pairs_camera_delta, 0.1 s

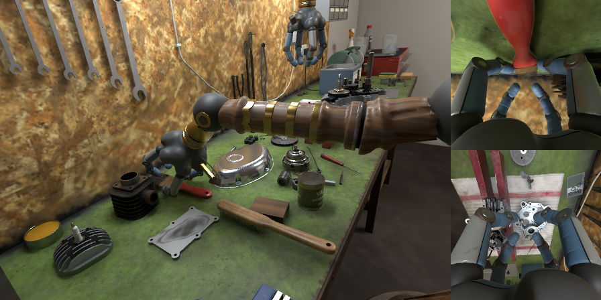R 303 -342 975, 8 91 41, -10 -40 91, 49, tips 0 -34 179, 35 0 179, 0 35 179, -35 0 179. L -166 72 730, -49 54 69, 6 81 -59, 57, tips 0 45 177, 40 -6 175, 0 -32 173, -32 0 173. Camera 387, -10 -91 -41

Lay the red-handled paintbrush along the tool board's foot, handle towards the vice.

R: position x=+0 y=+0 z=+0 rotation rx=+0.0 ry=+0.0 rz=+0.0 grip=-1 thumb thumb_x=+0 thumb_y=+0 thumb_z=+0 index index_x=+0 index_y=+0 index_z=+0 middle middle_x=+0 middle_y=+0 middle_z=+0 ring ring_x=+0 ring_y=+0 ring_z=+0 | L: position x=+2 y=+4 z=+2 rotation rx=-2.7 ry=-0.6 rz=+2.1 grip=-21 thumb thumb_x=+0 thumb_y=-14 thumb_z=-4 index index_x=-13 index_y=+10 index_z=-3 middle middle_x=+0 middle_y=+5 middle_z=-1 ring ring_x=+5 ring_y=+0 ring_z=-1
